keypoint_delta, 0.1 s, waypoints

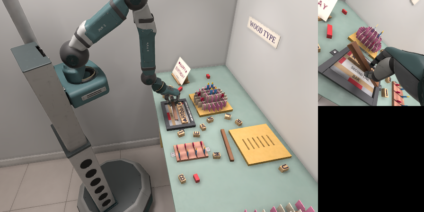R 38 737 852, 3 100 1, 99 -3 13, 3, tips 15 34 124, 15 61 125, 7 45 63. Base. Camera 824, -4 66 75, 100 5 0

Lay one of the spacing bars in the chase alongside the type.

R497537502506500499497500498t502517494i503484494m500499501 B500500500
